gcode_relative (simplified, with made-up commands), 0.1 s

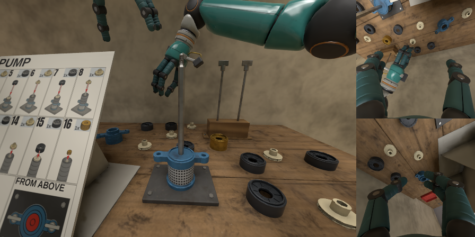R 581 71 189, -5 42 -91, -90 39 22, 34, tips 0 -26 145, 12 25 146, -12 25 146. L 497 137 333, 35 -15 -93, 38 93 -1, 126, tips 0 75 145, 12 -74 147, -12 -74 147. Base. Head 3 17. Camera 184 5 214, 96 5 -29, 5 -100 0

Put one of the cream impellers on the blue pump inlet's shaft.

T1 G91 G1 X-1.3 Y16.4 Z-13.1 A1.0 B-0.6 C2.7 S34.6
